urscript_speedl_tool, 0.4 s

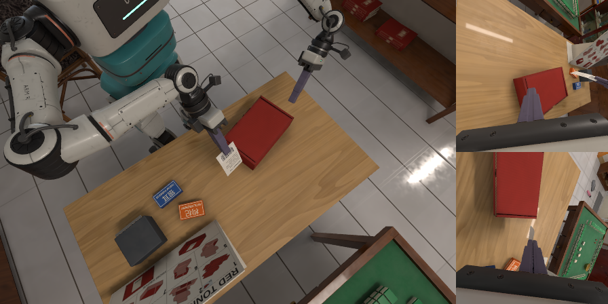R -15 626 228, 37 85 -36, 63 -52 -58, 0. L 237 687 450, -33 76 -56, -56 -63 -54, 0. Base. Camera 1600, -1 94 33, 100 1 0

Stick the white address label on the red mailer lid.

speedl(in_tool([0.233, 0.018, 0.008, 0.03, 0.05, -0.05]), a=5) # right
rq_move(255) # right
speedl(in_tool([0.000, 0.000, 0.000, 0.00, 0.00, 0.00]), a=5) # left
rq_move(255) # left
set_base([0.000, 0.000, 0.000])
